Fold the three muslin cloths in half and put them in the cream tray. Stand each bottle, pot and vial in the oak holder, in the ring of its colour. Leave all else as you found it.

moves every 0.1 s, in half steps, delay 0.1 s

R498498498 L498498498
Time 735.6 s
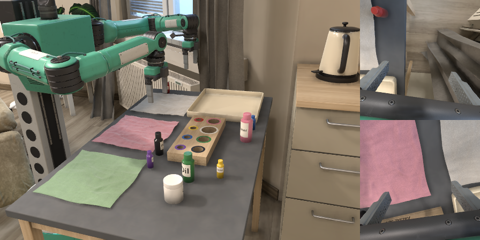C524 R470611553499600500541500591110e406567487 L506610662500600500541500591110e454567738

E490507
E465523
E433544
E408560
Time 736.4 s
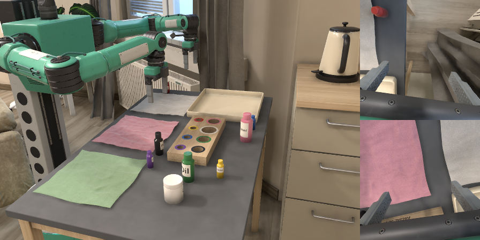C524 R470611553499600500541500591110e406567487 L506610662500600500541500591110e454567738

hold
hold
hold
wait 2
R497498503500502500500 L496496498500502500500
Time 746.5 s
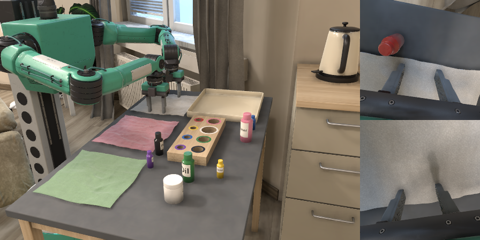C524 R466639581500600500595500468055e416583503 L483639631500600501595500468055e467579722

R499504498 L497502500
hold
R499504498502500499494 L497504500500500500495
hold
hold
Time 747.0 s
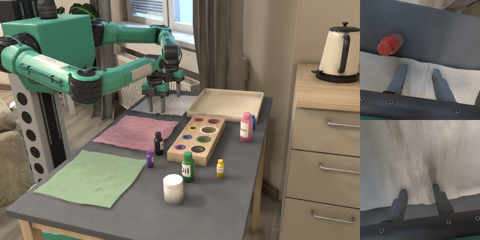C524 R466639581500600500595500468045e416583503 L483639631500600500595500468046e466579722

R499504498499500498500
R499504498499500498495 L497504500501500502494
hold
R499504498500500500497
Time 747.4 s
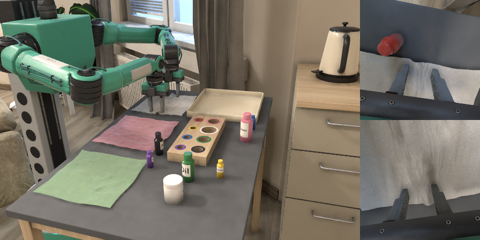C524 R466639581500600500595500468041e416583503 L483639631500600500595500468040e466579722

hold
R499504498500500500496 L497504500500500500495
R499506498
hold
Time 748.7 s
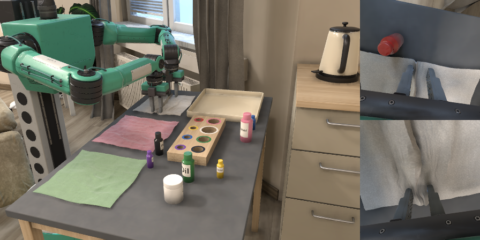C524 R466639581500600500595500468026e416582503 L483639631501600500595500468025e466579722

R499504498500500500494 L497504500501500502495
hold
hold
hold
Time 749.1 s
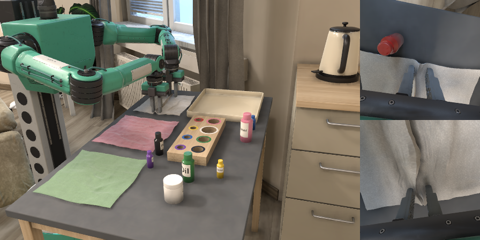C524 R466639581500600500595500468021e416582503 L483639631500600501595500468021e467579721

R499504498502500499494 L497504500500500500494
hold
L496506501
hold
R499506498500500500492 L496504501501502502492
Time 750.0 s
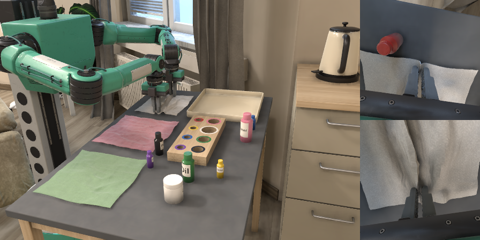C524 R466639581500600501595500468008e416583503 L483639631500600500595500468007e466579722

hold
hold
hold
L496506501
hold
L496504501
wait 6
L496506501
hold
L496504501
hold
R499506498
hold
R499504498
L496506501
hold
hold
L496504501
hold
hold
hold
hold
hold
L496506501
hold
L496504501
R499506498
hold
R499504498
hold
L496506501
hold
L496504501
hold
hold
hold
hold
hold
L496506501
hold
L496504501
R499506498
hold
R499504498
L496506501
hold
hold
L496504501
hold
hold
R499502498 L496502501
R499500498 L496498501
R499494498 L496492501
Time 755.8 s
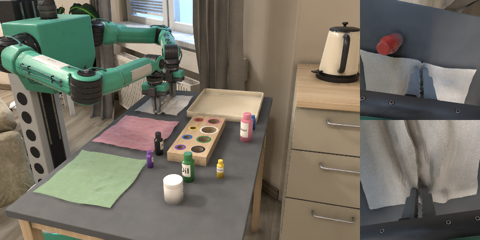C524 R466639581500600501595500468007e416583503 L483639631500600500595500468003e466580722

R497486497499500498500 L496484501
R497476497499500498495 L498476501
R499470498 L498470501
R499466498 L497466500
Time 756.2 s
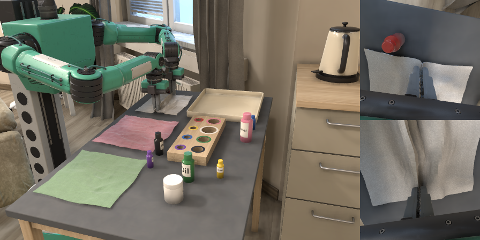C524 R466635581500600500595500469003e416581502 L483636631500600501595500468003e466579722

R497464500 L497464500
R499462498 L499462498
R499462498 L497460500
R496462498 L497460500
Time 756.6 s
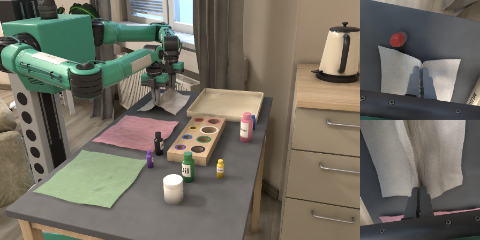C524 R466628581500600500595500469003e417577502 L483628631500600500595500468003e467576722

R496462498 L497460500
R499462498 L499460498
R499462498 L499462498
R497462500 L499462498
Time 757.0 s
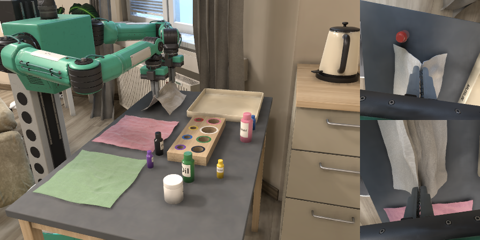C524 R466620581500600500595500469003e417573502 L483620631500600501595501468003e467574722

R497462500 L499460498
R497462500 L497462500
R499462498 L497462500
R499462498 L497460500
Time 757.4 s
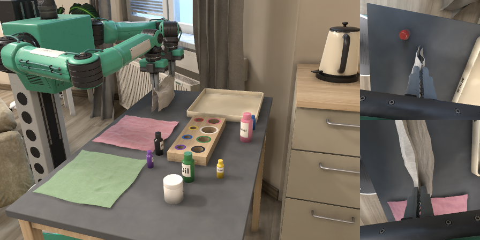C524 R466612581500600500595500469003e418569502 L483612631500600501595501468003e468571721

R496462498 L497462500
R496464498 L497464500
R499468498 L499468498
R499476498 L499474498e503484497
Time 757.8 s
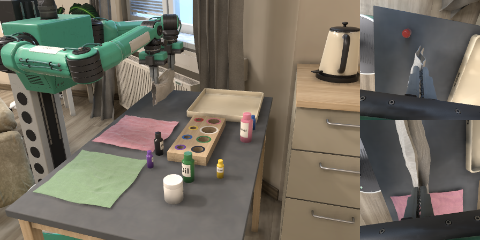C524 R466604581500600500595500469003e418565502 L483605631500600500595500468003e468568720

R499482498 L497480500e501488502
R496486498 L497486500
R496490498 L497490500
hold
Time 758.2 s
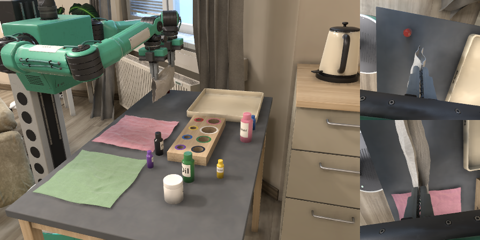C524 R466601581500600500595500469003e418563503 L483601631500600500595501468003e469566720

hold
R497498500
hold
hold
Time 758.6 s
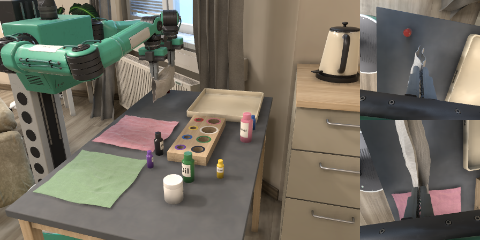C524 R466601581500600500595500469003e418562503 L483601631500600500595501468003e469566720

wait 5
B502499501
B511495505
B524490512
B536484518
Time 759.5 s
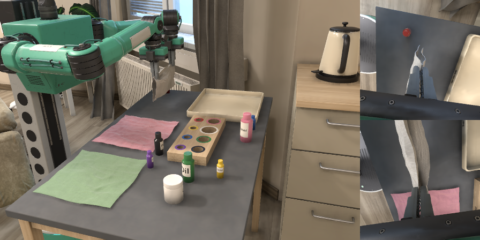C524 R467600581501600500595499470003e420562502 L484600631500600500595500469003e469566719

B544481522
B548479523
B547480523
B540483520
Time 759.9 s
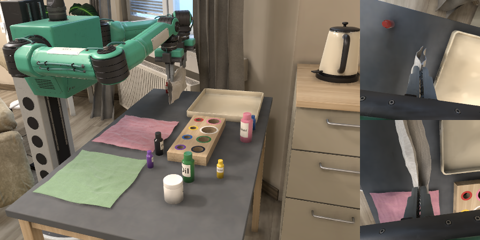C524 R485601573500600500597500476003e440563493 L498601624499600501597501475003e476566713

B529488515
B515494508
hold
hold
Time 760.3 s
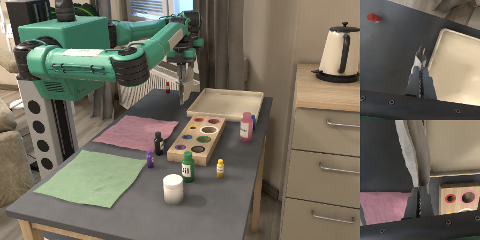C524 R494601570500600500598500479003e455562487 L506601621499600501598501479003e481566709

hold
L502500496500498500500
hold
hold
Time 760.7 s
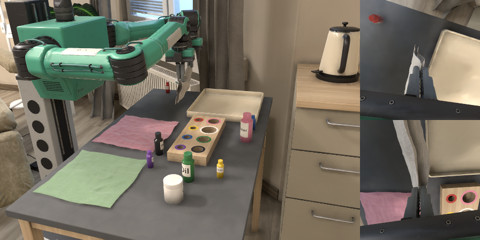C524 R494601571500600500598500479003e455562488 L505601622500600500598500479003e481566709

hold
hold
hold
hold
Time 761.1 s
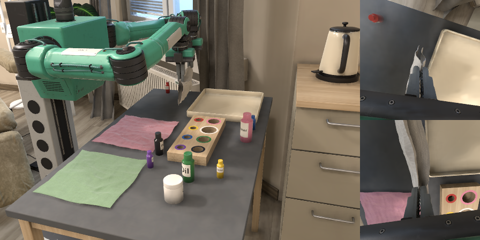C524 R494601571500600500598500479003e455562488 L505601622500600500598500479003e481566709

hold
hold
hold
hold
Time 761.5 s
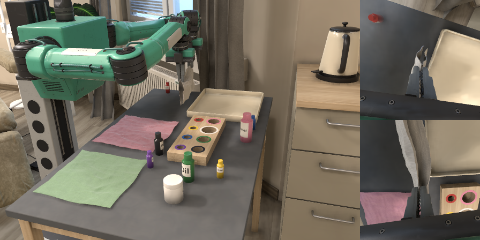C524 R494601571500600500598500479003e455562488 L505601622500600500598500479003e481566709

hold
hold
hold
hold
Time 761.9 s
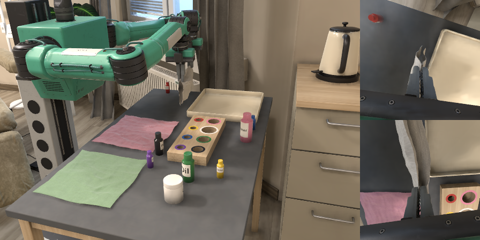C524 R494601571500600500598500479003e455562488 L505601622500600500598500479003e481566709

hold
hold
hold
hold
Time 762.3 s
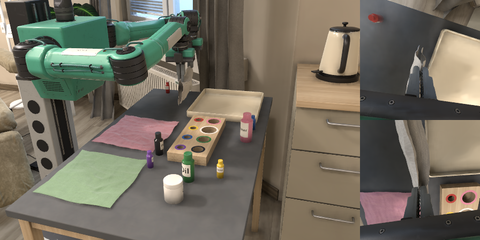C524 R494601571500600500598500479003e455562488 L505601622500600500598500479003e481566709

hold
hold
hold
hold
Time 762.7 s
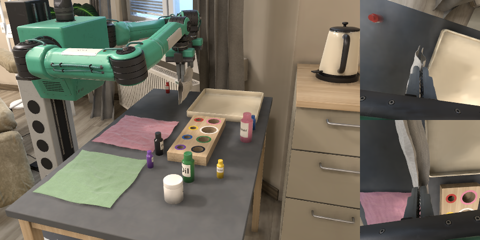C524 R494601571500600500598500479003e455562488 L505601622500600500598500479003e481566709

hold
hold
R501498497 L501498497
R503498498 L505498497
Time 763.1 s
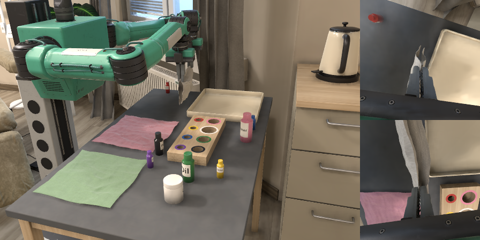C524 R494601571500600500598500479003e455562488 L505601622500600500598500479003e481566709

R511498498499500498500 L511496498501500497500
R515496498500502496500 L516496499500502496500
R522494498500502496500 L524494497500502496500
R528494496498502494500 L530494495498502494500
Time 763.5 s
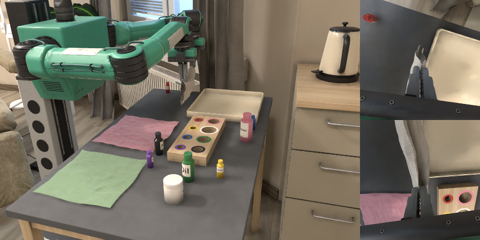C524 R497600570502600500598498478003e455562488 L508601622501600500598499478003e482566708

R535494495498502494500 L539494494497502492500
R539494494497502492500 L546494494497502492500
R548494493496502490500 L552494493499502491500
R554496492498502489500 L557494490498502489500
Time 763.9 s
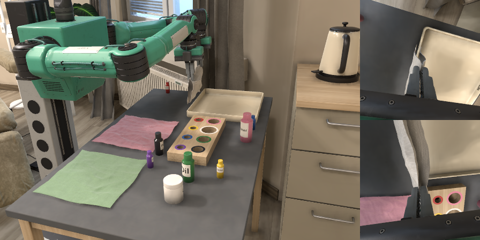C524 R505600570506600498597493477003e456560490 L518600621506600498597494477003e483566707

R558496491498502489500 L563494488497502488500
R562494489497504488500 L568494488497504488500
R563494488497504488500 L568494488497504488500e517494478
R563496488497504488500 L570494486497504488500
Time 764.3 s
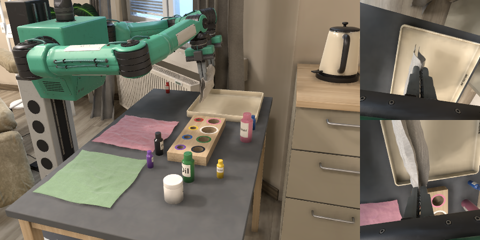C524 R518599568514599496596486475003e458559494 L532599618513599496596486475003e486566703

R564496485497504488500 L569496485497504488500
R563498484497502488500 L566498481497502488500
R563500484496502486500 L566498481498502485500
R562500482496502486500 L566500481498502485500
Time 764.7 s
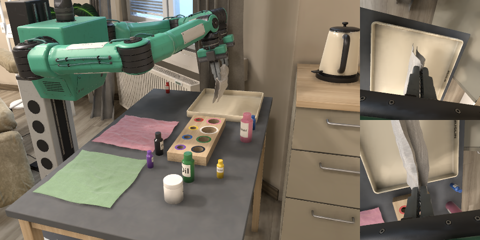C524 R532599565521598494594478473003e459558499 L547599615521598494594478473003e489566697

R562500482496502486500 L566502481496502486500
R562502482496502486500 L566502481496502486500
R559502481496502486500 L564502481496502486500e516498469
R555502482497500488500 L558504482497500488500
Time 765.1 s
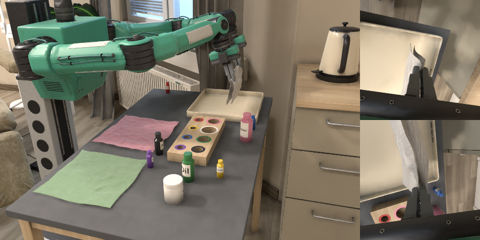C524 R546600562530595490591469472003e461557504 L562600611530595491591469472003e492567691

R549504483498500489500 L550502482497500488500
R542504485498500489500 L542504485496500490500
R535504487496502490500 L536504486497502492500
R529502486497502492500 L530502488498502494500
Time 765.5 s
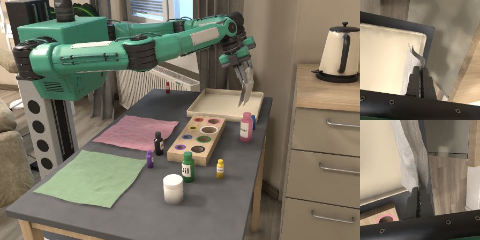C524 R557601558537592489588461473003e462558509 L573601608536592488588462473003e494567686

R522502490 L524500489498500494500
R516500492500500496500 L518500491498500494500
R510500494 L511498495
R504500495 L505498497
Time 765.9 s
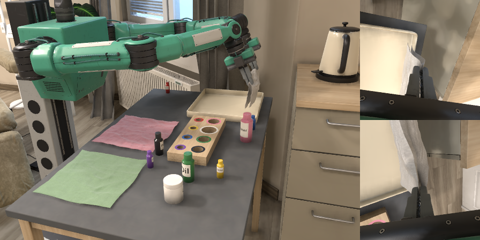C524 R562602557540591488587458473003e462559512 L578602606540591487587458473003e496568683

R501498497499500498500
hold
L497496499
hold
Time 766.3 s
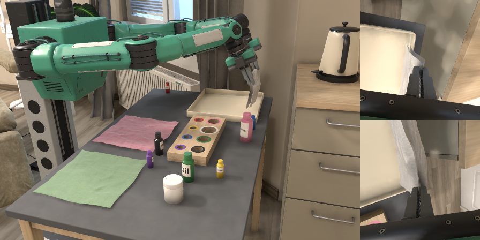C524 R563602556540591487586458473003e463559513 L579602606540591487586458473003e496568682

hold
hold
hold
hold
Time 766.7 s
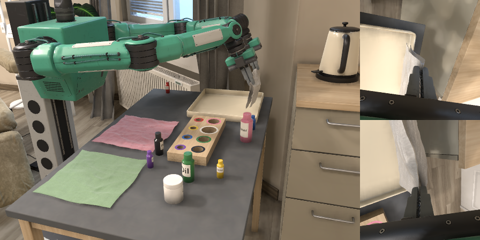C524 R563602556540591487586458473003e463559513 L579602606540591487587458473003e496568682

hold
hold
hold
hold
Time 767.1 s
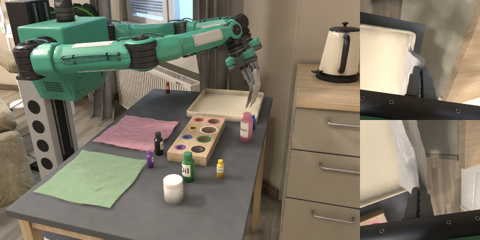C524 R563602556540591487586458473003e463559513 L579602606540591487587458473003e496568682

hold
R496500498 L499500498
R498502497 L498502497
R500506496 L500506496
R498510494 L500508493
R497514492 L500512493
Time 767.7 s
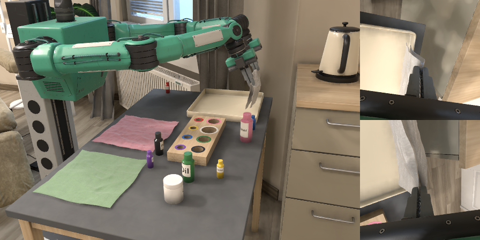C524 R563603556540591487586458473003e463559513 L579603606540591487587458473003e496568682

R495516492 L497516492499500498500
R494518494 L494518494
R491518496 L491518496
R485518498 L486518500
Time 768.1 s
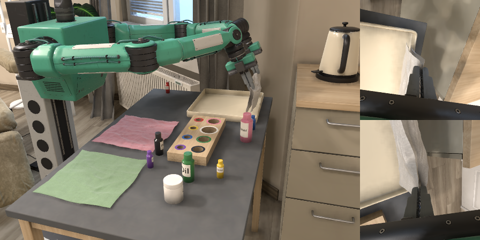C524 R563607555540591487586458473003e462561511 L579607604540591487586457473003e496570681

R478518500 L479518501
R476516503 L478516502
R476514503 L477514505
R477512505 L477512505
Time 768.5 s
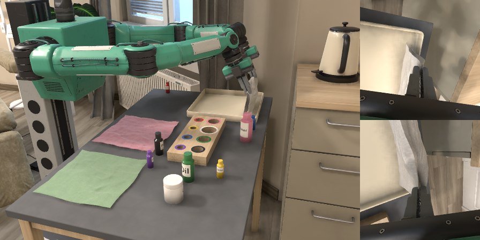C524 R560611555541591487586457473003e462563508 L576611605541590487586457473003e495572684

R477512505 L477510505
R475512506 L475512506
R475512506 L475512506e494502513
R475512506 L475512506
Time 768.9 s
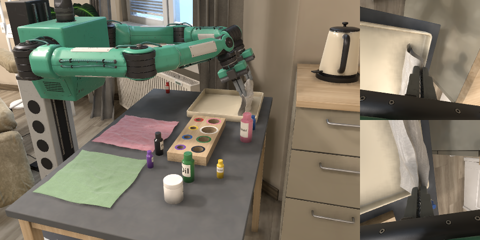C524 R555614557540591487586457473003e461564504 L572614606541590487586457473003e493574687

R477512505503500501500 L478510507
R477514505 L478514507
R479514504 L479514504
R479514504 L479514504
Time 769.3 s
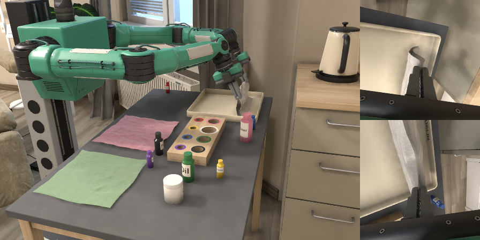C524 R551617558540591488586458472003e460566501 L567617608541590487586457473003e492575691

R480514506 L479514504
R478516507 L480516506
R479516504 L479516504
R479516504 L480514506
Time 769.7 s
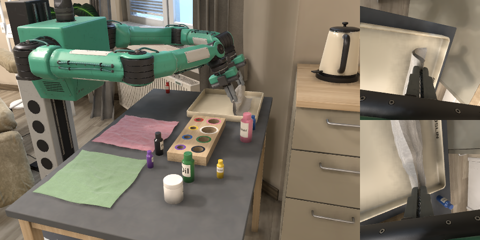C524 R547621559540591488586458472003e460568499 L563621609541590487586457473003e490576694

R479516504 L480514506
R480516506 L480516506
R480516506 L479516504
R480516506 L481516503
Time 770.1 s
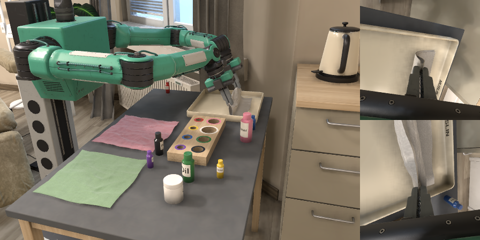C524 R543625560540591488586458472003e459570498 L559625610541590487586457473003e488578697

R481516503 L482516505
R482516505 L480516506
R482516505 L480516506
R479516504 L481516503
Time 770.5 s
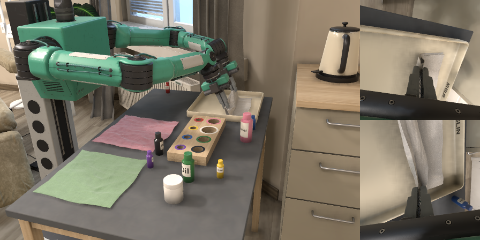C524 R540629562540591488586458472003e459571497 L556629611541590487586457473003e487580699

R479516504 L482516505
R481516503 L482514505
R483514504 L483512504
R486510504 L485510502
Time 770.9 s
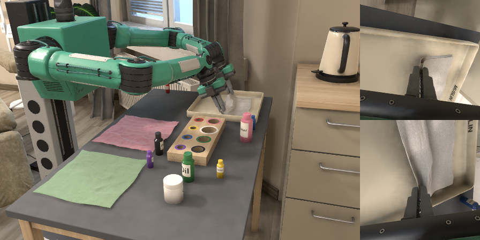C524 R536633563540591488586458472003e458573496 L552633612541590487586457473003e485581701

R488506503 L488508500
R491504501 L491504501
R494502499
hold
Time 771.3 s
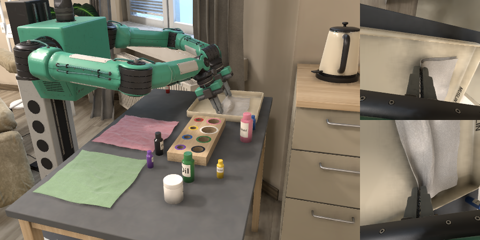C524 R534635564540591488586458472003e458574495 L550635613541590487586457473003e484582702

L497498499
hold
R497498499
L497498499500500500509
hold
R497498499500500500510 L497498499500500500510
